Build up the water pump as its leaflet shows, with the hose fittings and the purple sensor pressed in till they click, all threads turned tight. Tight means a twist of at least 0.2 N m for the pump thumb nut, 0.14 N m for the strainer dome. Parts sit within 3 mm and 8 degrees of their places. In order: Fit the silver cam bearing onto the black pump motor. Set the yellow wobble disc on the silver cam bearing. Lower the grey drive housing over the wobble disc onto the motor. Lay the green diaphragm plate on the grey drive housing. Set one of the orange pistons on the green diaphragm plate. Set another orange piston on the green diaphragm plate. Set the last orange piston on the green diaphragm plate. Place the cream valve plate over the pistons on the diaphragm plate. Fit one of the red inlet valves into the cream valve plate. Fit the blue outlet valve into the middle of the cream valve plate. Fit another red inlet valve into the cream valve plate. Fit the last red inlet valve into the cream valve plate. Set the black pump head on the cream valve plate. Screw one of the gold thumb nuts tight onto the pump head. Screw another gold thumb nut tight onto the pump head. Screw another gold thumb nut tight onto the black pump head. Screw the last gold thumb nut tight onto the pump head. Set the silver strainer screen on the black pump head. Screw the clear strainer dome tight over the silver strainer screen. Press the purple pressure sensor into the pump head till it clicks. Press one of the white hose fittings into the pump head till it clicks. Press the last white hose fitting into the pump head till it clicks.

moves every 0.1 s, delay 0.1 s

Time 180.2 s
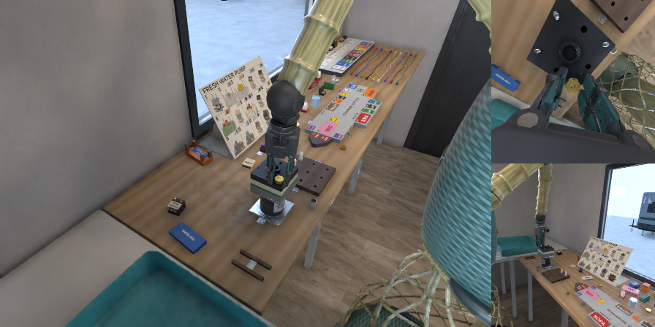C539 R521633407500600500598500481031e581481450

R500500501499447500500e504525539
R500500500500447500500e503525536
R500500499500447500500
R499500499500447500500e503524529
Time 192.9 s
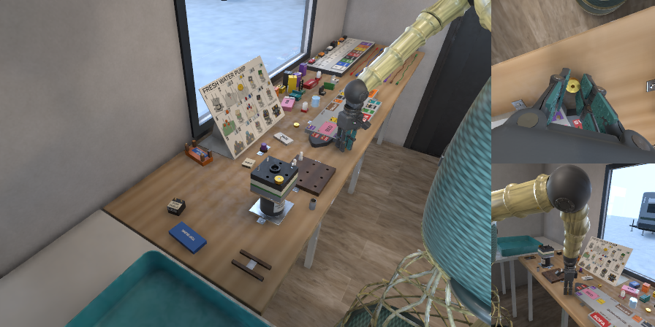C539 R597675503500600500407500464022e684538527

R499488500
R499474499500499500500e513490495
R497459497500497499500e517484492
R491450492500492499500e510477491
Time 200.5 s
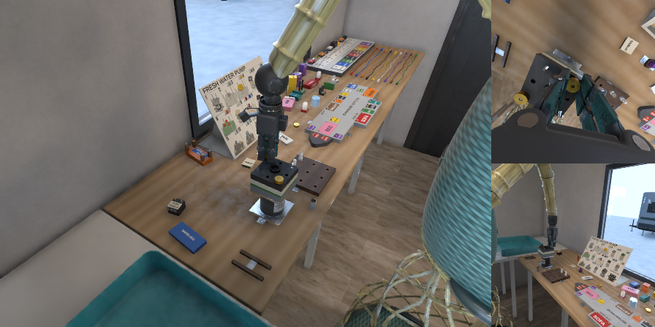C539 R514632432499600499551501586022e580474433

R502501501501550499500e494498477
R502501501501547498500e497500488
R502501501501546498500e498501495
R502501501501546499500e498500496
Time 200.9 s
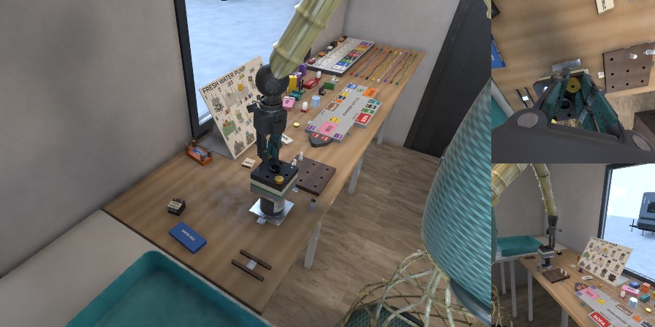C539 R514633432499600499596501527022e579474428

R502501501501546499500e498501498
R501501501500546499500e499501501
R501501501500541499500e499501499
R501501501500524499500
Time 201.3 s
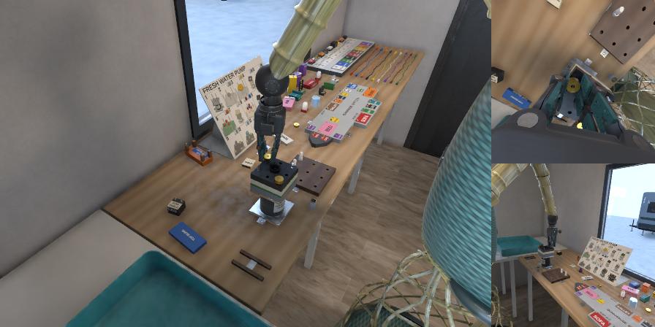C539 R514633432499600500591501459022e579474427

hold
hold
R500500500500500500500
hold
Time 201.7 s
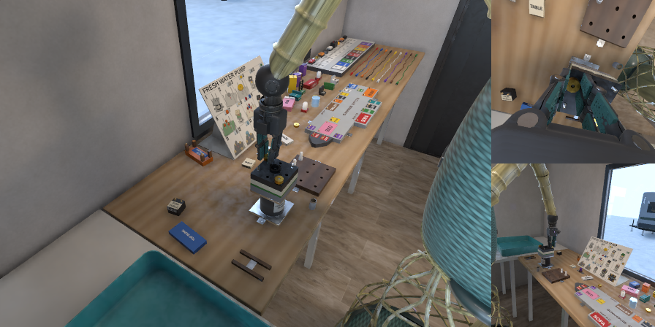C539 R514633432499600500585501447022e578474426

hold
hold
R500500500500500500500
hold
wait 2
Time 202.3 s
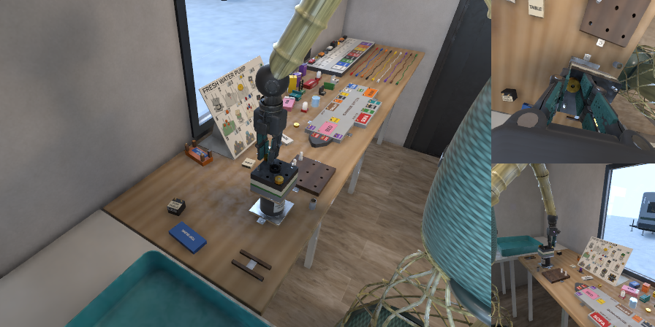C539 R514633432499600500584501446022e578474426

R500500500500499500510
R500500500500499500509
R501500501500499499500
R501501500
R500501499500498499500
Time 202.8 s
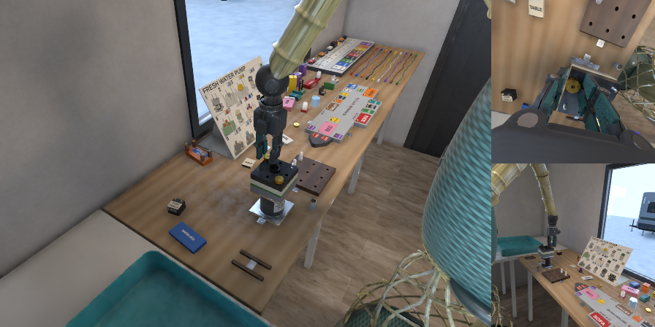C539 R514633432500600500584500446031e578474426

R500500499500484500500
R500500499500463500500
R501500500500452500500e508505535
R501500501499449500500
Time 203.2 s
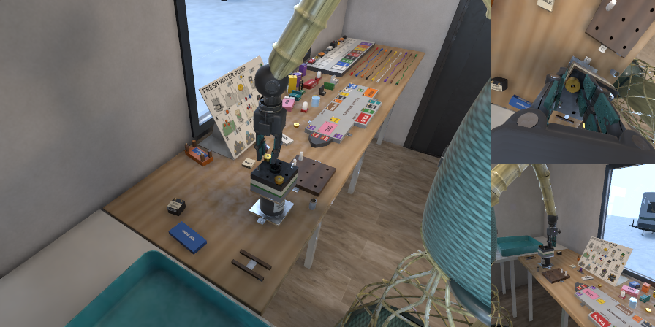C539 R514633432500600500598500481031e580475435

R500501501499449500500
R499500500500449500500e508511537
R500500498500449500500
R500500499500449500500
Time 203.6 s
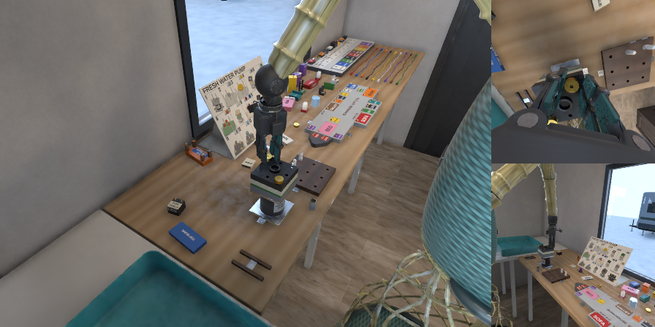C539 R514633432500600500583500556031e584480452

R500500500499449500500e509517540
R500500500499450500500e510520542
R501501500500450500500
R500500499500449500500e508521533
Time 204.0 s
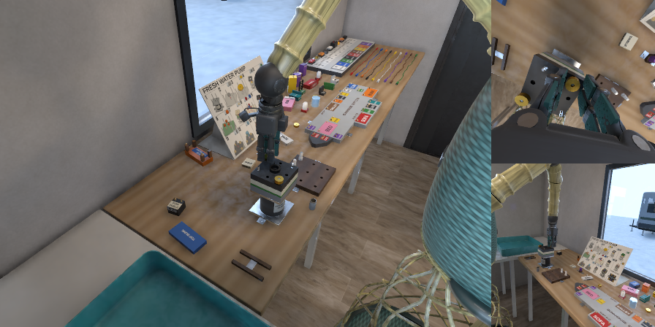C539 R514633432500600500528500596031e587486465

R499500499500449500500
R500500500499449500500e508523531
R500500500499449500500e508524530
R500500500500450500500
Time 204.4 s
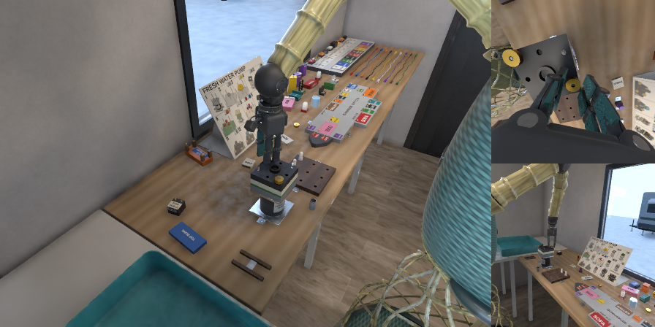C539 R514633432500600500452500588031e590495479

R500500499500449500500e506522522
R500500498499449500500
R500500500499449500500e506521519
R500500500500449501500
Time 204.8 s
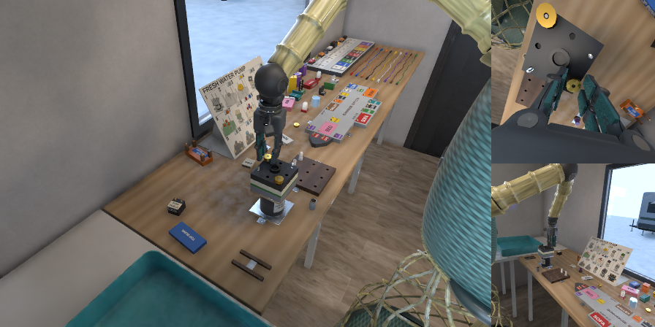C539 R514633432500600500404500529031e593505489

R500500499500449501500e504520516
R500500498500449500500
R500501500500449500500e503519513
R500500500500450500500
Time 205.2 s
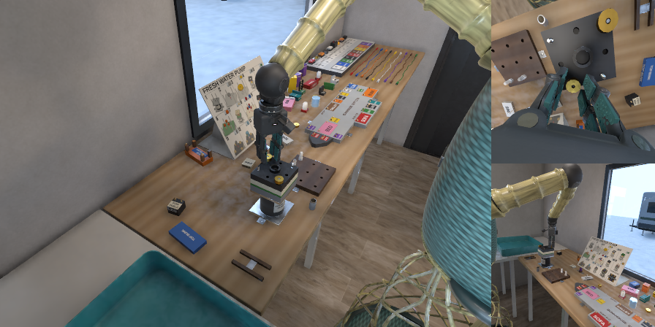C539 R515633432500600500412500452031e594513496

R500500500500465500500
R500500500500486500500
R500500499
hold
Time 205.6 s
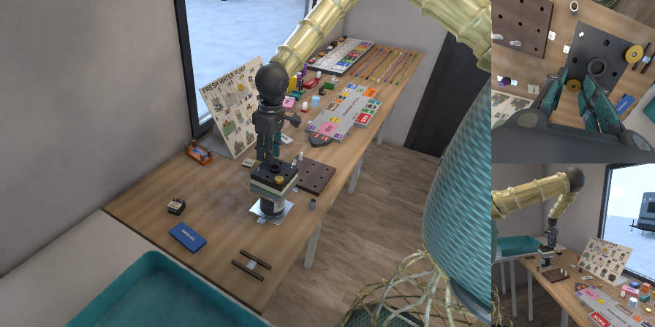C539 R514633432500600500447500415031e595517499

R500500500500500500481
Re501504502
hold
hold
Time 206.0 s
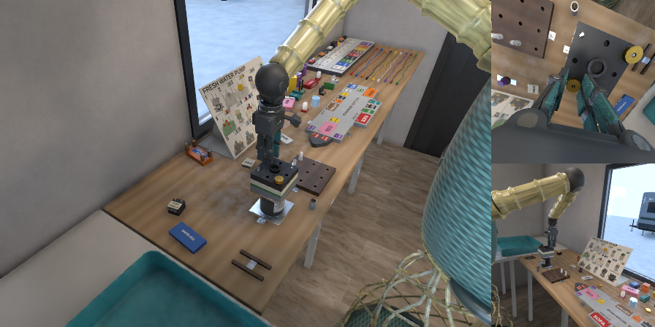C539 R514633432500600500447500415022e595518499

R500500500500501500500
R500500500500516500500
R500500500500536500500e497489493
R500500500500548500500
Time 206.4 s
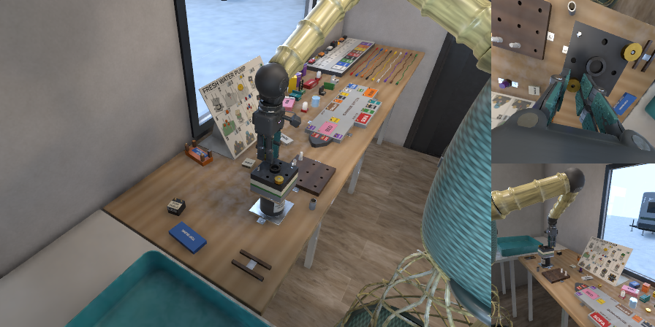C539 R514633432500600500439500421022e595517499

R500500500500551500500e497483488
R501500500500551500500
R501500500500551500500e496482485
R501500500500551499500
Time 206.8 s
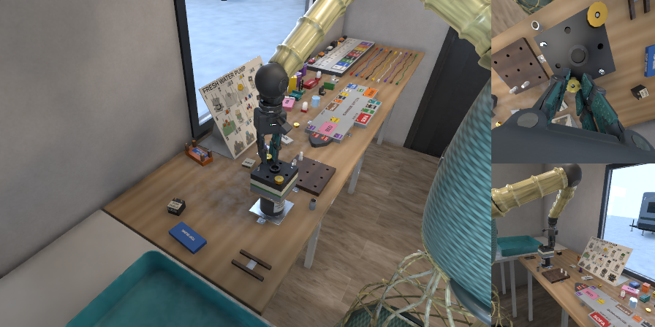C539 R514633432500600500401500484022e594510494

R501500500501551499500e494480482
R501500500501551499500
R501500500501551499500e494478478
R501500500501551499500
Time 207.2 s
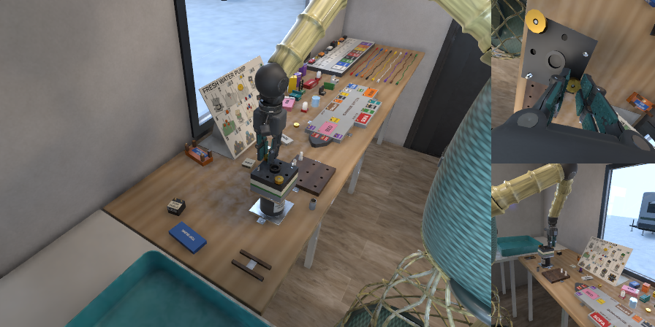C539 R514633432499600500419500558022e592501486

R501500500500551499500
R502500500500551499500e493478471
R502500500501552499500e492479470
R502500500501551499500
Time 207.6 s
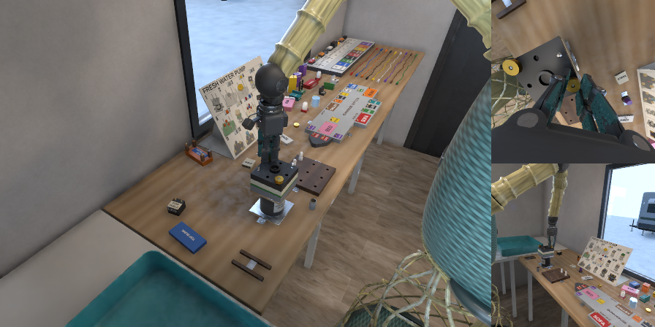C539 R514633432499600499484501599022e589492475

R502500500501551499500
R502500500501551499500e490481462
R502500500501551499500
R502500501501551499500
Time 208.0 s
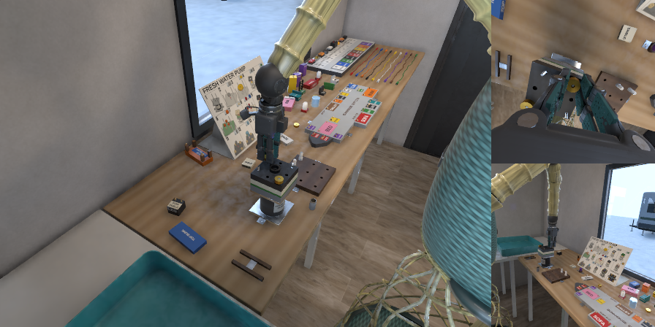C539 R514633432499600499558501581022e586483460

R502500501501551499500e490486460
R502500501501551499500
R502500501501551498500
R502500501501551498500
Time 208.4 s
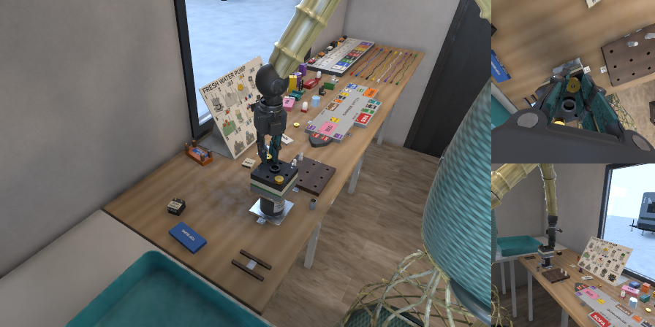C539 R514633432499600499600501507022e581476439

R501500501501551499500e491494461
R501500501501536499500
R501500501501515499500
hold
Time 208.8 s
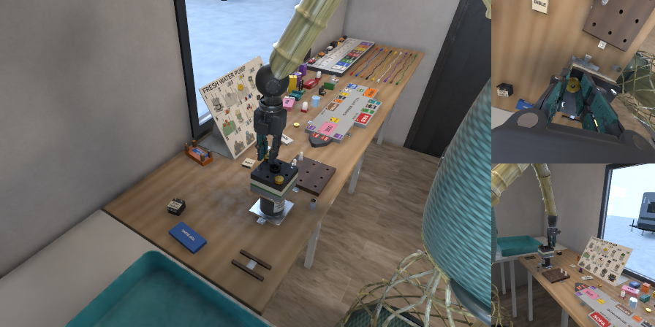C539 R514633432499600499586500448022e579474429

hold
R500500500500500500500
hold
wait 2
R500500500500499500510
